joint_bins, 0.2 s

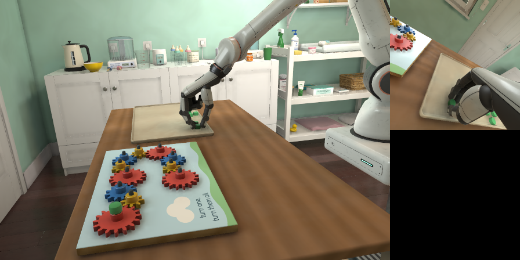R joints 29 16 113 19 19 -36, 615 -252 27, 0 0 -100, 95 -31 -1, 13, tips 21 48 177, 34 82 178, 9 82 178, -14 57 89, -30 56 80. Torso joints 358. Base. Camera 797 786 348, -15 -94 -31, -98 18 -5

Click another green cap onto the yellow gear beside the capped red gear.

127 123 125 117 136 135 1 128 128 128 128 128 128 128 127 128 128 128 126 128 128 127 128 128 128 128
